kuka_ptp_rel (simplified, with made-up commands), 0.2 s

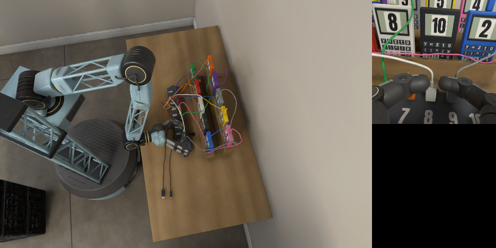R joints 62 67 -24 131 -21 -105 105, 239 -621 79, 59 -80 -13, -81 -59 1, 12, tips 0 -19 158, 30 122 160, 0 16 160, -30 118 163. Torso joints 513. Base. Camera -185 -818 1420, 32 14 -94, 39 -92 0

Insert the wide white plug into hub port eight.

PTP_REL {A1 0.47, A2 0.23, A3 -0.34, A4 1.44, A5 -0.71, A6 -1.78, A7 -0.49}
GRIP(17.5)
SET_thumb({thumb_x 0.0, thumb_y 0.3, thumb_z 0.3})
SET_index({index_x 0.0, index_y 1.0, index_z -0.2})
SET_middle({middle_x 0.0, middle_y -1.8, middle_z 0.3})
SET_ring({ring_x 0.0, ring_y 0.9, ring_z -1.5})
